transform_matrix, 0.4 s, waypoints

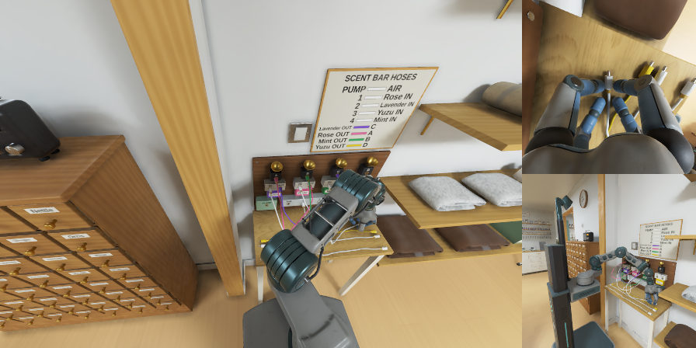R 484 -403 21, 6 -18 -98, -89 43 -13, 26, tips 0 -23 158, 23 0 157, 0 22 157, -23 0 157. Base. Camera 23 154 810, 75 -8 -66, -11 -99 0
matrix: -0.449 -0.891 0.059 0.484 -0.883 0.433 -0.180 -0.403 0.135 -0.133 -0.982 0.021; gripper: 0.026; thumb: 0.000 -0.023 0.158; index: 0.023 0.000 0.157; middle: 0.000 0.022 0.157; ring: -0.023 0.000 0.157
base: 0.000 0.000 0.000

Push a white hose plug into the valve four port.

matrix: -0.451 -0.891 0.056 0.484 -0.883 0.436 -0.175 -0.402 0.132 -0.128 -0.983 0.017; gripper: 0.021; thumb: 0.000 -0.018 0.158; index: 0.018 0.000 0.157; middle: 0.000 0.019 0.158; ring: -0.019 0.000 0.158
